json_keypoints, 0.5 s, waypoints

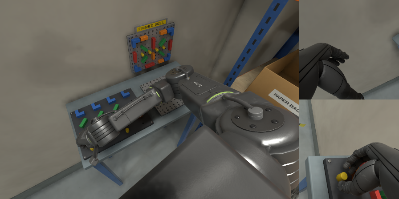R 401 15 919, 0 0 -100, 80 60 0, 22, tips 13 22 104, 20 58 105, 5 56 105, -8 34 55, -17 33 50. L 460 221 1208, 0 0 -100, -100 0 0, 81, tips 13 10 103, 18 -89 104, 3 -90 105, -11 -90 102, -24 -88 86. Base. Head -38 53. Camera 112 -45 1479, 47 -38 -80, -62 -78 0
{"right": {"points": [401.5, 15.7, 1039.0, 384.5, 2.7, 919.0, 418.5, 28.2, 918.9], "thumb": [12.6, 21.8, 104.5], "index": [20.3, 57.7, 105.0], "middle": [4.9, 56.0, 105.4], "ring": [-8.0, 33.9, 55.1], "little": [-17.5, 32.8, 50.0]}, "left": {"points": [460.5, 221.1, 1328.4, 409.9, 221.1, 1208.5, 510.5, 221.1, 1208.3], "thumb": [12.6, 10.3, 103.3], "index": [17.7, -89.0, 104.3], "middle": [3.3, -89.5, 105.2], "ring": [-10.5, -90.1, 102.1], "little": [-23.7, -87.9, 85.7]}, "base": [0.0, 0.0, 0.000], "head": [-0.672, 0.924]}

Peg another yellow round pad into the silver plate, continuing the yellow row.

{"right": {"points": [401.4, 15.2, 1030.3, 390.5, 6.4, 910.3, 412.8, 23.1, 910.3], "thumb": [12.7, 29.3, 104.5], "index": [20.3, 50.3, 105.0], "middle": [4.9, 46.7, 105.5], "ring": [-8.1, 33.4, 54.4], "little": [-17.9, 33.0, 49.2]}, "left": {"points": [460.3, 220.9, 1328.4, 410.0, 221.0, 1208.5, 510.6, 221.1, 1208.4]}, "base": [-0.1, -0.1, 0.000]}
